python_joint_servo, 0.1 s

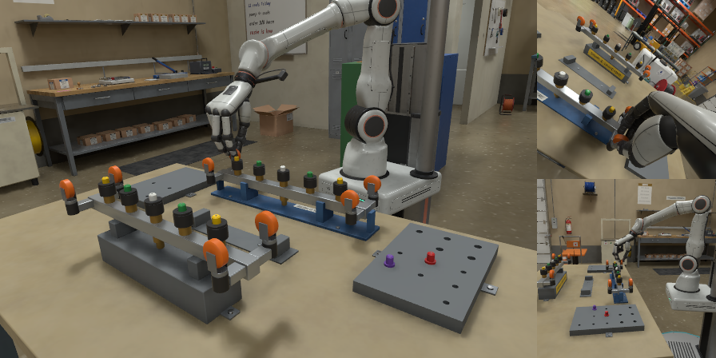R joints 26 -11 123 24 48 -74, 524 -105 122, 4 0 -100, 97 23 4, 9, tips 21 51 176, 34 80 177, 9 81 178, -15 61 79, -31 59 72. Torso joints 403. Base. Camera 1085 815 402, -56 -76 -33, -79 61 -5
arm.servo_j([0.448, -0.193, 2.155, 0.422, 0.838, -1.294])
arm.gripper.move(0.009)
arm.move_thumb(0.021, 0.051, 0.176)
arm.move_index(0.034, 0.080, 0.177)
arm.move_middle(0.009, 0.081, 0.178)
arm.move_ring(-0.015, 0.061, 0.079)
arm.move_little(-0.031, 0.059, 0.072)
torso.move(0.403)
base.move(0.000, 0.000, 0.000)

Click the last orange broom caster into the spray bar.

arm.servo_j([0.449, -0.191, 2.161, 0.430, 0.833, -1.301])
arm.gripper.move(0.000)
arm.move_thumb(0.021, 0.054, 0.175)
arm.move_index(0.033, 0.079, 0.177)
arm.move_middle(0.009, 0.080, 0.177)
arm.move_ring(-0.015, 0.062, 0.079)
arm.move_little(-0.030, 0.059, 0.072)
